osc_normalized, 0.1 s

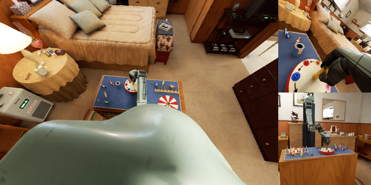R 597 296 895, 3 5 -100, 66 75 6, 18, tips 19 36 149, 30 73 150, 7 73 150, -14 51 67. Base. Head 21 62. Camera 69 24 1696, 45 17 -88, 37 -93 0

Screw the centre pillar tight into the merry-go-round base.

[0.006, 0.001, -0.001, -0.009, -0.016, -0.176, 0.94, 0.000, 0.000, 0.000, 0.000, 0.000, 0.000, 0.000, 0.000, 0.000, 0.000, 0.000, 0.000, 0.000, 0.000, 0.000, 0.000, 0.000]
